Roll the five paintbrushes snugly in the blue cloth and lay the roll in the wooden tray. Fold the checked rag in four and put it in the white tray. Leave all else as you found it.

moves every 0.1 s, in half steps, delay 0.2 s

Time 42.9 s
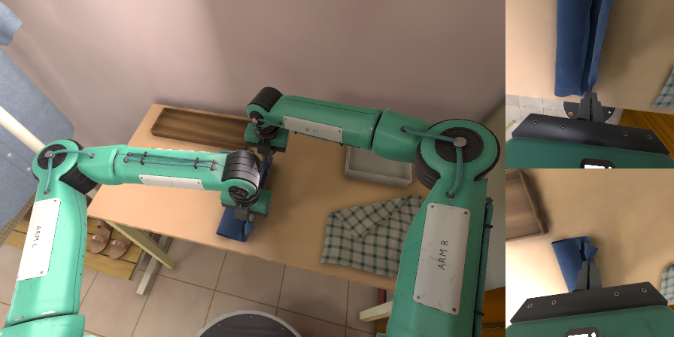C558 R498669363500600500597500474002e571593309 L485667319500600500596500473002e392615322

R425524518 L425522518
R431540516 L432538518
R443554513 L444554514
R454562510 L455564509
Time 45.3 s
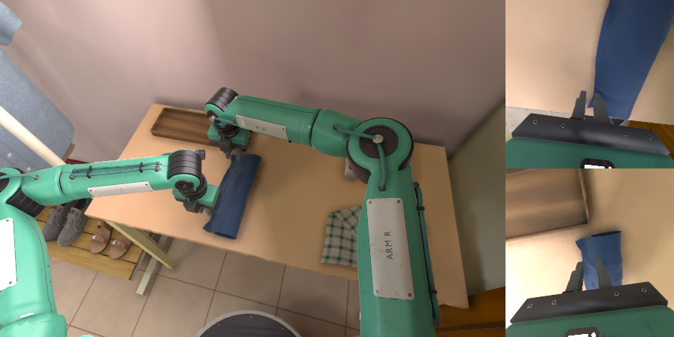C558 R476673368500600500597500475024e551598315 L454678328500600500596500473015e363622311

R608500466500500500505 L520474511500500500523
R610500465 L536482524
R611498464499502498505 L554488538501498502529
R608498466 L568494548
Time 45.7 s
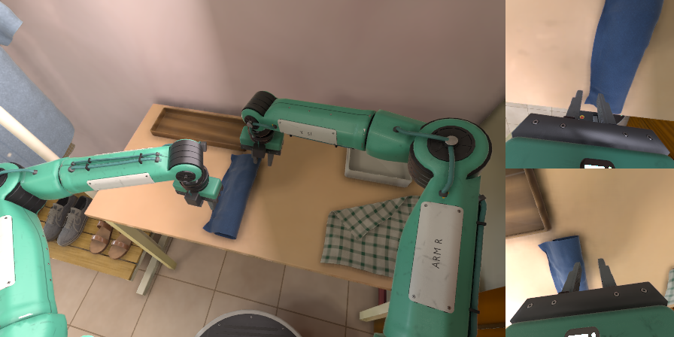C558 R499671361500600501597500475033e573593309 L457671330501600500596499473039e365619312

R601500466e578498451 L573498552500498500520
R583500472 L562500544
R557496480 L545500532e550496516
R528498488 L521500517
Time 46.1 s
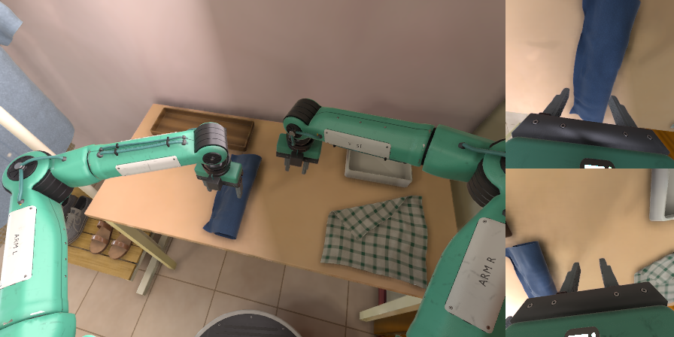C558 R523672353500600501597500474038e594593298 L470670340500600499597500474082e380618319

R507498495500500500503
hold
hold
hold
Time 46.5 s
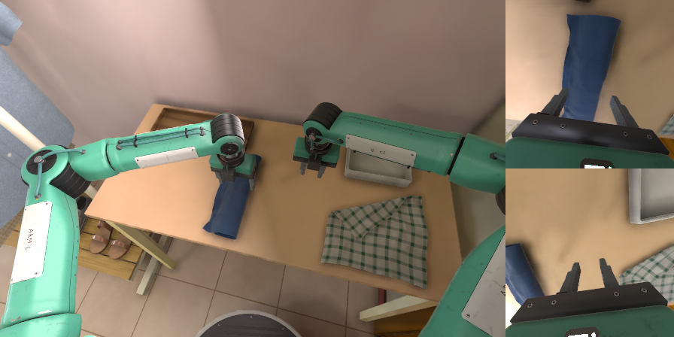C558 R531672351500600501597500475041e600593293 L477670345500600499597500474082e387617321

hold
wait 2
L496496498
R497496500
hold
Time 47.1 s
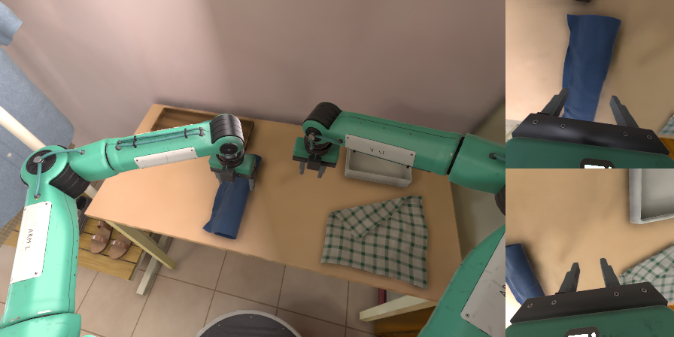C558 R531672351500600500597500475041e600593293 L477670345500600500597500474082e387617321

R499498498
hold
L499504498
L499522496
L501544494500502500500
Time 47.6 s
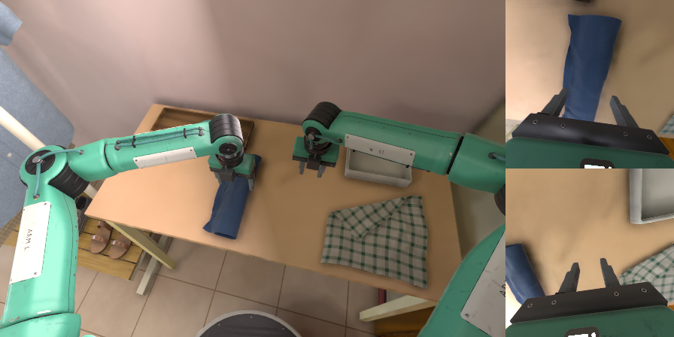C558 R531672351500600501597500475041e600593293 L476670345500600500597500474082e386617321

L499554496
L499554496
L499548496
L500540497
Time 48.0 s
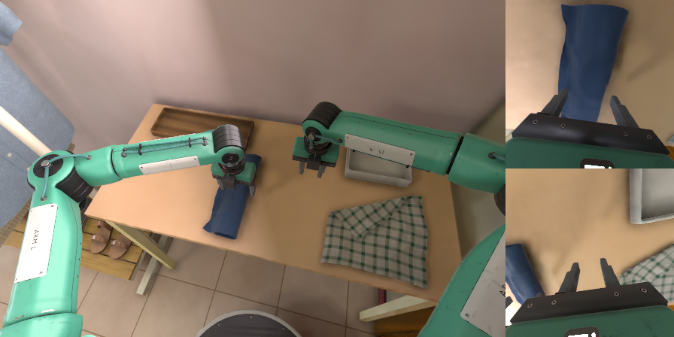C558 R531672351500600500597500475041e600593293 L476680344500600500596500474082e386622321

L499526498
hold
hold
L499498498502500499460
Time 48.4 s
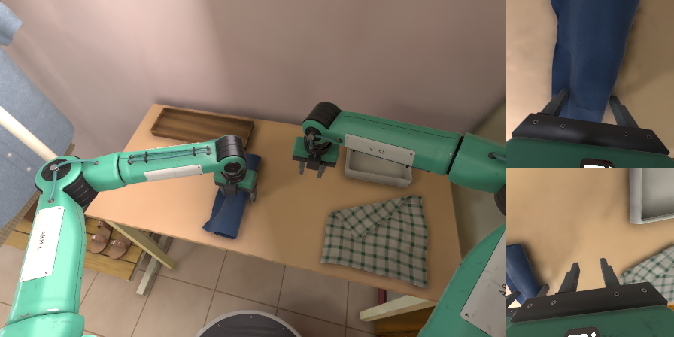C558 R531672351500600500597500475041e600593293 L476687344500600500596500473082e387627321

L499498498500500500460
L499498498500500500460
L500498497500502500490
L499498498500500500490
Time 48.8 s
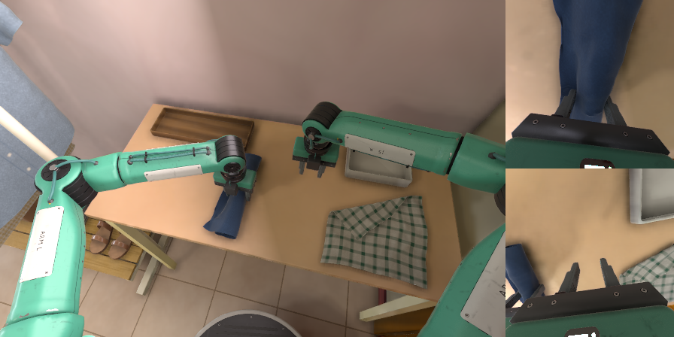C558 R531672351500600501597500475041e600593293 L476687344500600500596500474040e386627321

L499498498499500498490
L499498498499500498490
L499500498500500500490
L499500498500500500490
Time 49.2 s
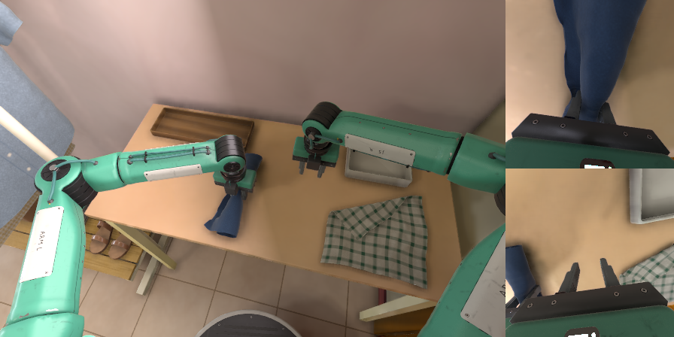C558 R531672351500600501597500475041e600593293 L476687344500600499596500473027e386627321

L499500498502500499490
L499500498502500499490
L499500498500500500490
hold
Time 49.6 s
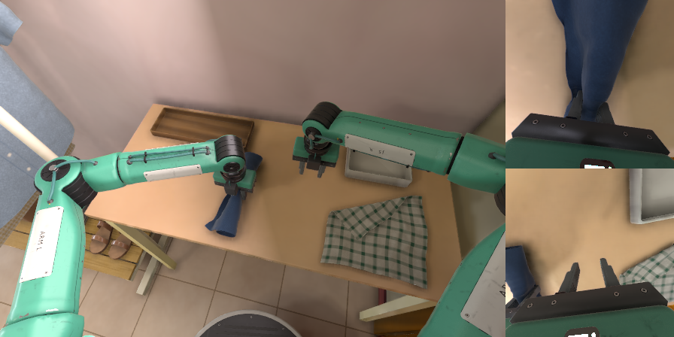C558 R531672351500600501597500475041e600593293 L476687344500600500596500473024e386627321

hold
hold
L499486498e504486502
L499470498e503480500
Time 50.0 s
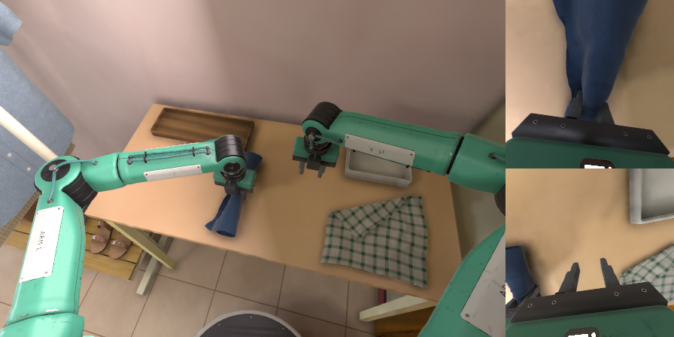C558 R531672351500600501597500475041e600593293 L476687344500600500596500473024e386627321

L498458501500498500500
L495452506500494500500
L492442513500488500500
L489424522500480500500
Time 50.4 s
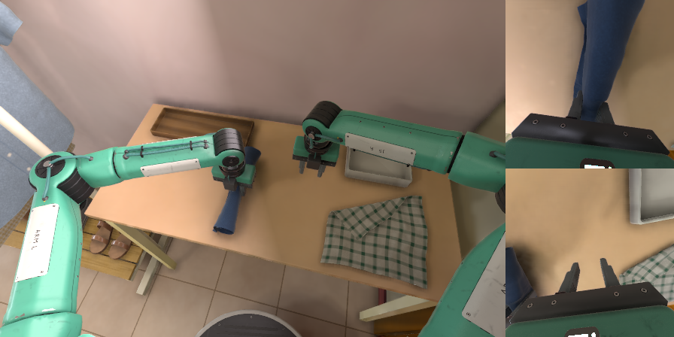C558 R531671351500600501597500475041e600592293 L476680344500600500597500474024e386623321

L481424533500472500500
L475436544500462500500
L468458556500448500500e495476496
L467476564502438499500e495480496
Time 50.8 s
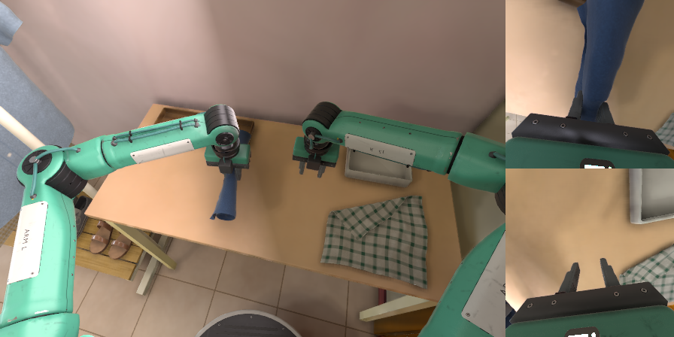C558 R531672351500600501597500475041e600593293 L473666351500600500600500492024e385617321

L463484570502434499500
L463488572500434500500
L463492572501434502500
L461492573503432500500
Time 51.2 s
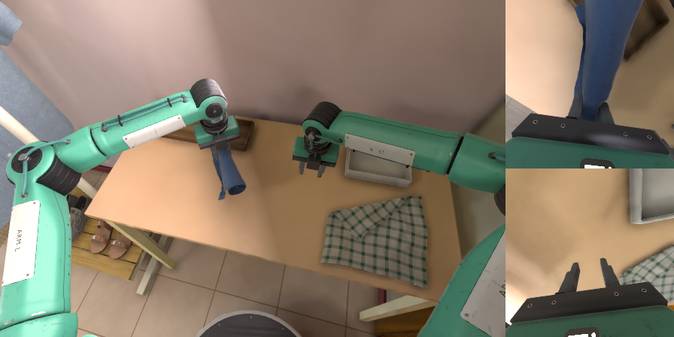C558 R531671351500600501597500475041e600593293 L465660365500600499592500538024e384612320

L461492573503434500500
L459494575506436498500e511498502
L463496580524450488500e484502494
L463496587544464479500e454508486
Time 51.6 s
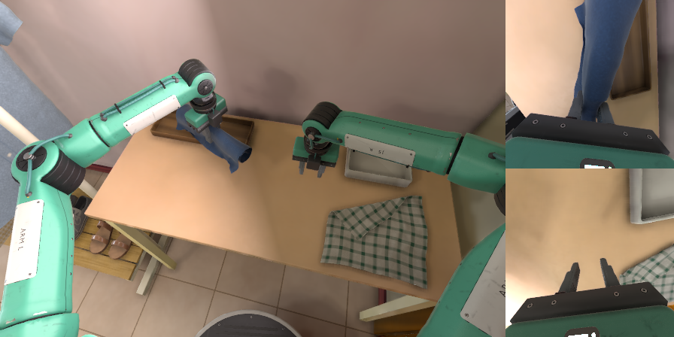C558 R531672351500600501597500475041e600593293 L457659382500600500562500578024e386612321

L461496591554472477500
L464498588554474477500
L470504587554474477500
L476512578554478477500
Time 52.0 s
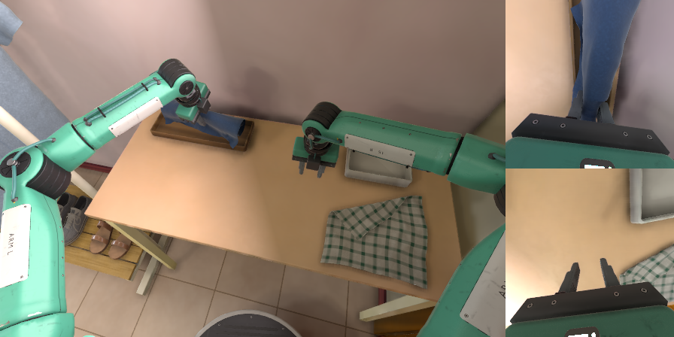C558 R531671351500600501597500475041e600593293 L448659401510594532536466587024e378613318

L490526558552488481500e468544488
Re498504504 L502536538550498485500e475548488
L503542508533502492500e480544489
L499544481e487536492
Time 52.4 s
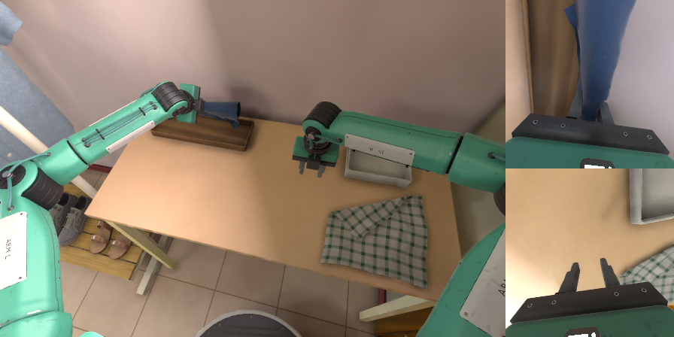C558 R531672351500600500597500474041e600593293 L444664418517572567517430570024e370621315

L494538463497500502500e487516492
L490534451486500505500
L487532450476500507500
L490528458464500511500
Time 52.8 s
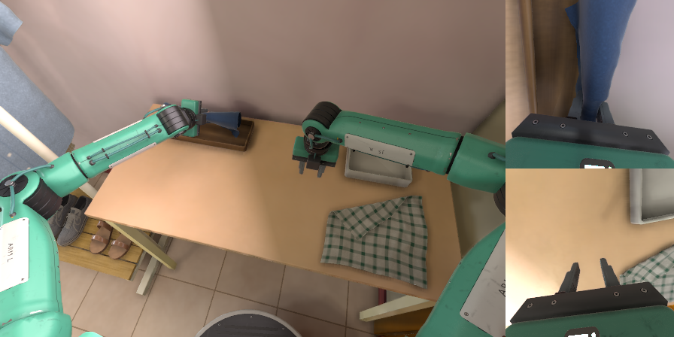C558 R531672351500600500597500475041e600593293 L444673415519566573516425564024e365628312

L493526466449500514500
L493524473439500518500
L498520480433500520500
L501516484434502517500
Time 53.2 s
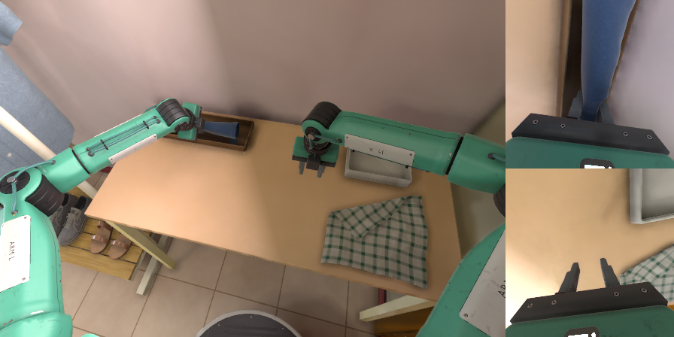C558 R531671351500600501597500475041e600594293 L441680409513586550520449583024e368626314

L502512489444502514500
L501508492458502513500
L501502492476500507500
hold
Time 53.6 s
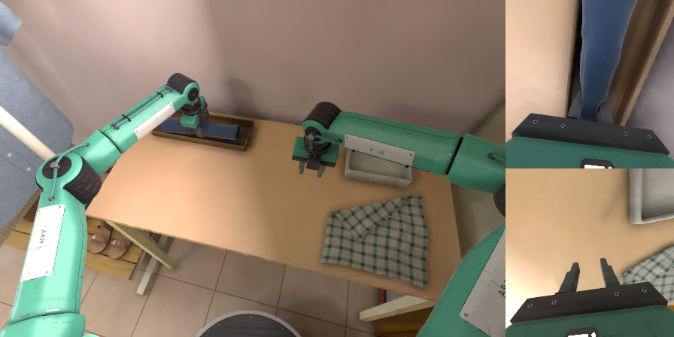C558 R531672351500600500597500475041e600594293 L441683406502600507524493597024e388625322

hold
hold
hold
hold
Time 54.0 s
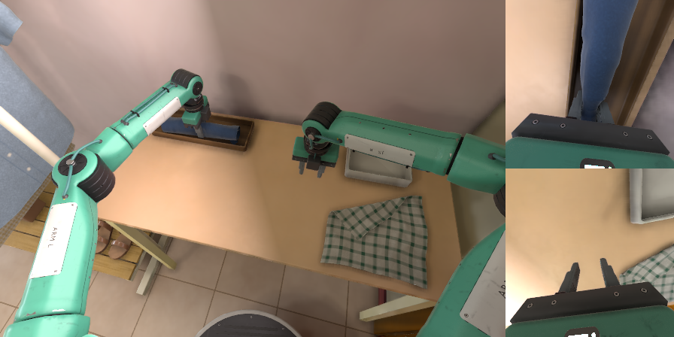C558 R531671351500600501597500475041e600594293 L441684406500600500524500597024e396625323

hold
L500498497
hold
hold
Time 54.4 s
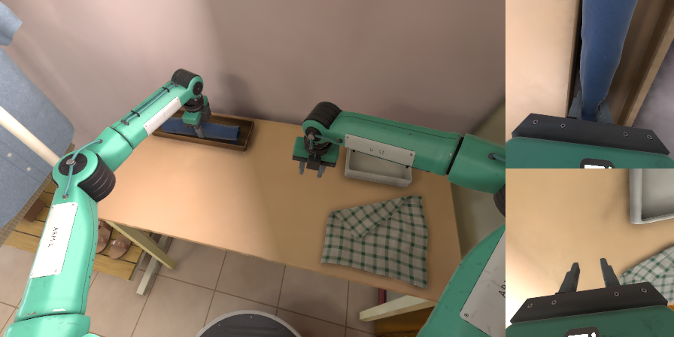C558 R531672351500600500597500475041e600594293 L441684406500600500524500597024e396625324

hold
R498498497500502500500 L502494503500500500512
R496496498500504500500 L504492512500500500528
R496496498500508500500 L504488517
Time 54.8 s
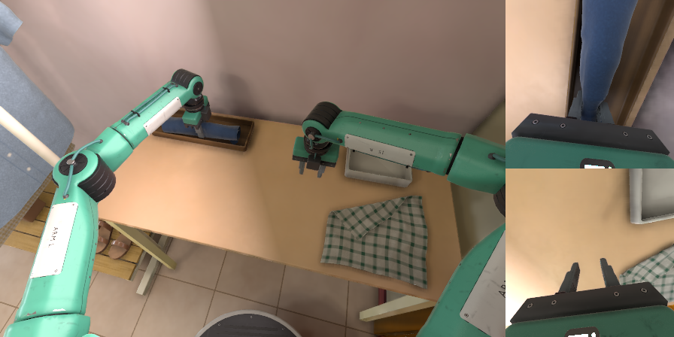C558 R531672351500600500597500474041e600594293 L441684406500600500524500597024e396625324

R495496496500510500500 L505484518500500500532
R494496495500510500500 L505478521
R495494496500510500500 L505472518
R495494496500512500500 L502460506
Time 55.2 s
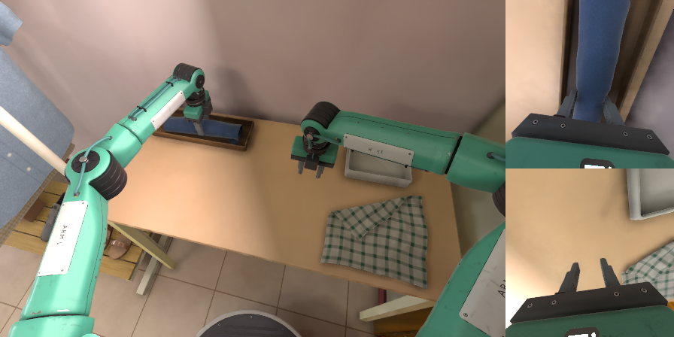C558 R530671351500600500595500469041e600593293 L443681410500600499524501597056e403624325

R492494496500514500500 L498448494503502500500e500470500
R489494495500516500500 L498448477503514500500
R489494495500516500500 L503456462500528500500
R491496494500516500500 L509472450500548500497
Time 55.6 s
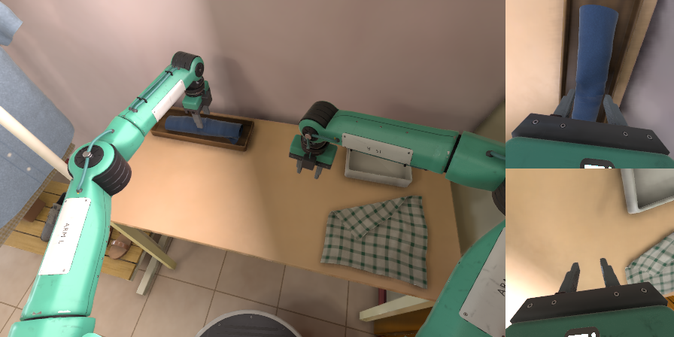C558 R529670350500600500591500459041e599592294 L443672411500600500526500597056e408620325

R491496494500518500500 L513486445500564500500
R489494495500518500500 L517494440499572498500
R489494495500518500500e487490506 L517496437499576498496e460498491
R492494496500518500500 L516496435497576500500e463498489
